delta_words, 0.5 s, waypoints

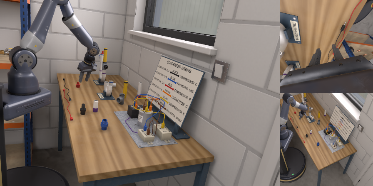R -315 390 1396, -25 94 21, -61 1 -79, 39. Base. Camera 517, 4 30 95, 99 -12 0

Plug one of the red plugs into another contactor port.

R left 118 down 21 away 71 tipaway 21 cw 25 tipleft 16 B500500500
